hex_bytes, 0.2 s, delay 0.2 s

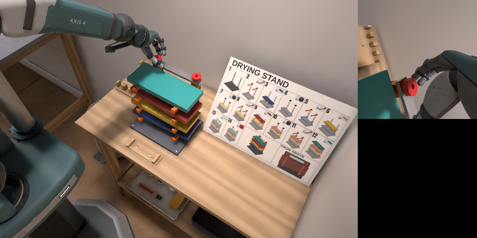R -64 616 741, 38 93 -4, 20 -4 98, 58, tips -7 4 120, 24 77 125, 7 77 125. Base. Camera 874, 0 79 61, 100 -1 0

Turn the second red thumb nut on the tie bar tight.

8058077F87EA7E47F685883181A8078008008008008008007FD800804
